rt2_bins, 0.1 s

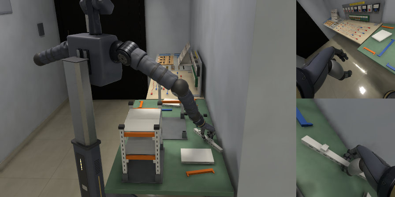R 449 -519 16, 1 0 -100, 86 -51 1, 15, tips 15 33 124, 24 63 125, 7 63 125, -10 40 59, -21 40 53. L 408 423 385, 8 -25 -97, -98 -22 -3, 40, tips 15 -19 125, 24 -74 125, 6 -75 125, -10 -40 66, -22 -39 60. Base. Camera -971 -1202 903, 72 59 -36, 62 -78 -4

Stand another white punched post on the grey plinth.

0 128 128 130 128 128 128 254 128 128 128 128 128 128 128 128 128 128 128 128 128 128 128 128 128 128 128 128 128 148 128 128 128 128 128 128 128 128 128 128 128 128 128 128 128 128 128 128
